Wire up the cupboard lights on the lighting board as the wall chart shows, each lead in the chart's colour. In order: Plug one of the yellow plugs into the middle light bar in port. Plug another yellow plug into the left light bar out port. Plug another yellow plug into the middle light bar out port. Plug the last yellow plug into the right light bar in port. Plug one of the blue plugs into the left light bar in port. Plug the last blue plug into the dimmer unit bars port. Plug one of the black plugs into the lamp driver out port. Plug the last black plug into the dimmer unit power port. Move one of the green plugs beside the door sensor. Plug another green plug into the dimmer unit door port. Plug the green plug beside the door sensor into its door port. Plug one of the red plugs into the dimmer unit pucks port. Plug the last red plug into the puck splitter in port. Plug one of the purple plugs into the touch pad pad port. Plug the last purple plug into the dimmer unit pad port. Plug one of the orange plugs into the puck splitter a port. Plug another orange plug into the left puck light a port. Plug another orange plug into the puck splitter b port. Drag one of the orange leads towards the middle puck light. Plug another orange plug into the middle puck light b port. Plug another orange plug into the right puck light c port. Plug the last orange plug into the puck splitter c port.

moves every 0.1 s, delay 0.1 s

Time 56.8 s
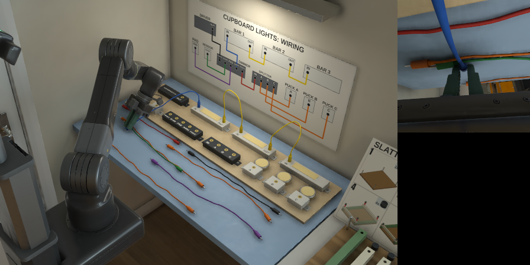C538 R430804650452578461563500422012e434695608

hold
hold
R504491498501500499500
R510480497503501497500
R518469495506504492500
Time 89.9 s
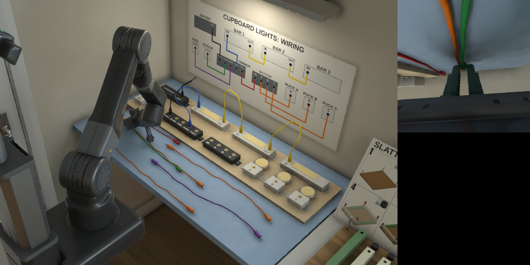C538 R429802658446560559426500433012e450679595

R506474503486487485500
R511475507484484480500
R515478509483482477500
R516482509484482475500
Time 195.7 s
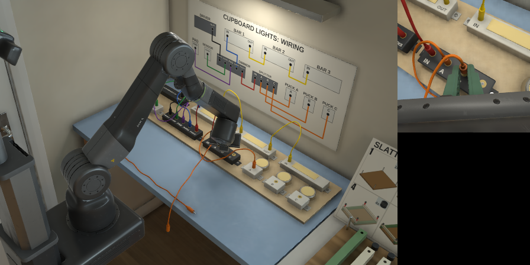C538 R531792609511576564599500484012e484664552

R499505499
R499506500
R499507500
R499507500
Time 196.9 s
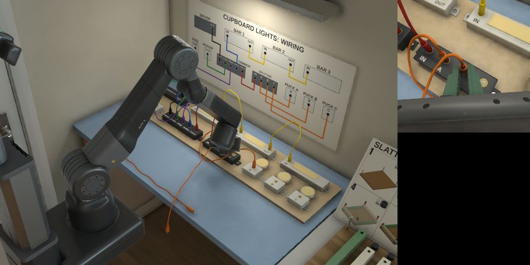C538 R532796608511575565599500484012e487667553

hold
hold
R499497498
R497486489
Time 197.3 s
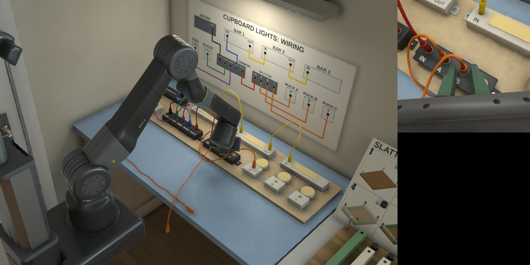C538 R532796608511576564599500484024e486667554

R495476476
R491478458498501500500
R486488445494502501500
R474496446485504504500
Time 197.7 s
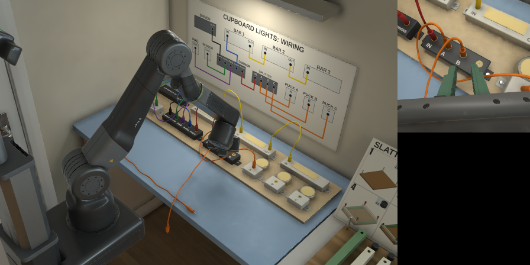C538 R529788595511577562598499482024e482659546

R462500454476506506500
R458502464472507507500
R459503472472508507500
R459505474472508507500
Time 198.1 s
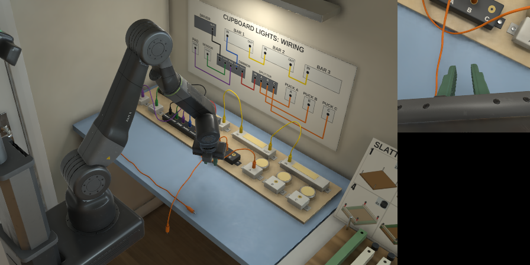C538 R512788575507596528596501472024e466649546

R454509472471508509500
R453510471472508509500
R460511474478506507500
R472510481486504505500
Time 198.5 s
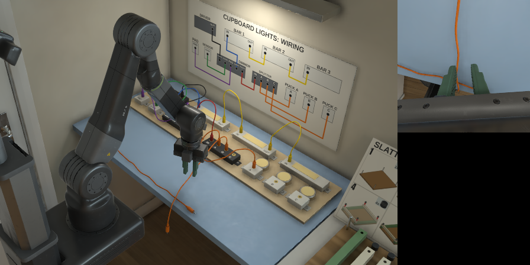C538 R493792563496599490592500462024e460650554

R486506490
hold
hold
R499500500
R498503497
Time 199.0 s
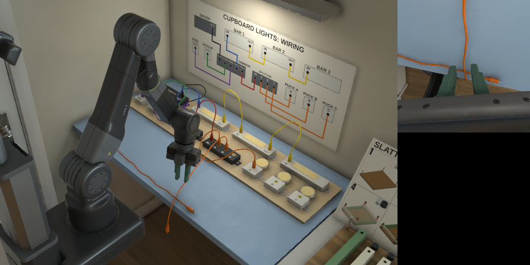C538 R490794561493599484592500460024e460651556

R495511490500499500500
R494519485
R494522486500499500500
R496521490500499500500
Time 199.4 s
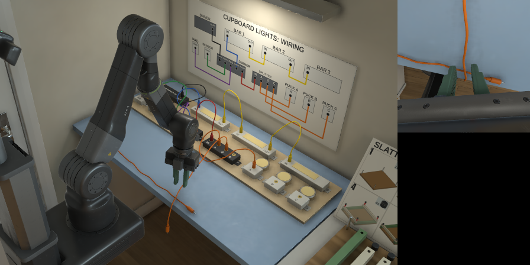C538 R488799557493599484592500461024e463654558

R498517494
R499512497
R499505499
R499501500
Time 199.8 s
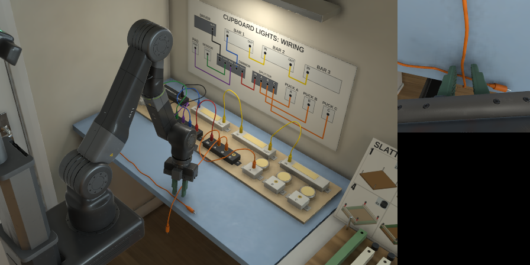C538 R487806555493599484592500462024e468659563

hold
R500499500500500500476
hold
hold
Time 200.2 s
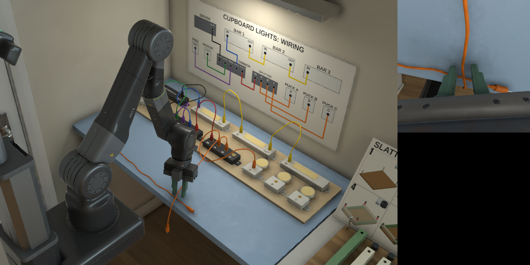C538 R487806555493598484592500462024e468659563

R499500499
hold
hold
hold
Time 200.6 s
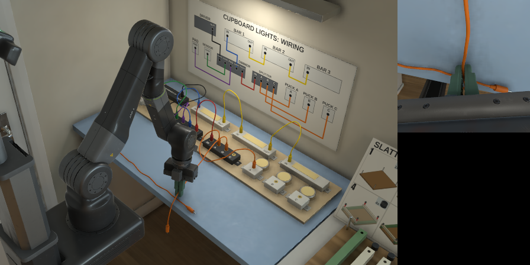C538 R487807555493598484592500462003e468659563

hold
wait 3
R500500499
hold
hold
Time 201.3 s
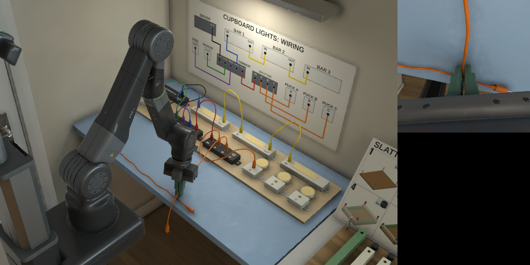C538 R487807555493598484592500462003e469659563

hold
R501491500498499500500
R503482501496497501500
R504474502495496502500
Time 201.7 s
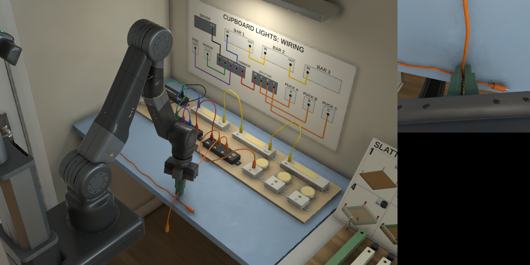C538 R488803555493598481593500464003e466657562

R505469503493495503500
R508465502492493503500
R511464500492492502500
R517466496492490502500
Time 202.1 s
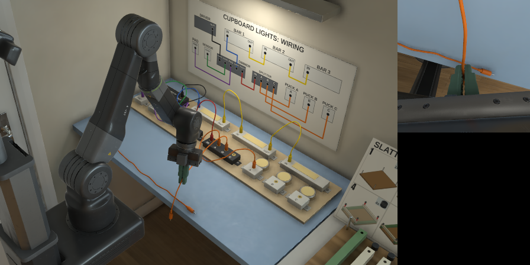C538 R491791556491596472596500471003e461652557

R524471492493487502500
R530479487494484501500
R533485484496483500500
R534491483497483499500
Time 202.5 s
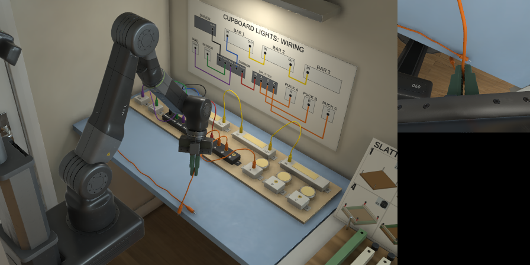C538 R502780552496592462600501492003e459649552

R534496483499483499500
R534501483500483500500
R535505484501483500500
R534510486503483500500
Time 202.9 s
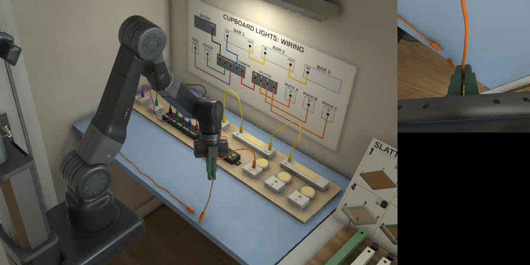C538 R518778545506592461599501517003e464650548

R532515488504483501500
R529521491506484501500
R525526496507485502500
R515531503508489502500
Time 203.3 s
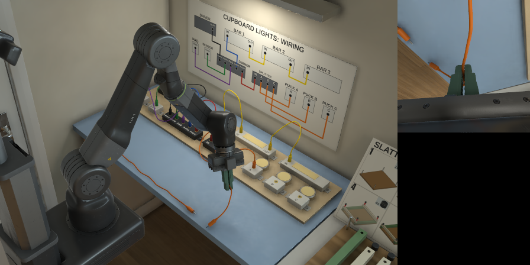C538 R533788541512595471590501543003e477655545

R505533509508492503500
R497531513507495503500
R494527513506498502500
R493520511505499502500
